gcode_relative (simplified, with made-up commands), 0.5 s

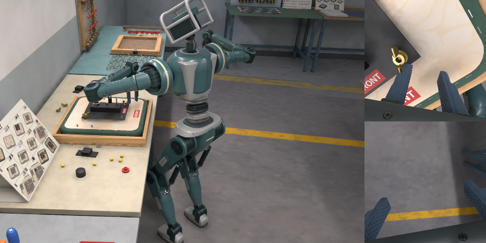R 293 -455 186, 0 0 -100, 71 70 0, 110. L 312 163 110, 0 1 -100, -10 -99 -1, 39. Base. Camera -1156 1284 1030, 60 -63 -50, -71 -70 4

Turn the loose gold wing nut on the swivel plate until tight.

T2 G91 G1 X6.5 Y29.7 Z-0.1 A-0.1 B0.0 C7.4 S38.9
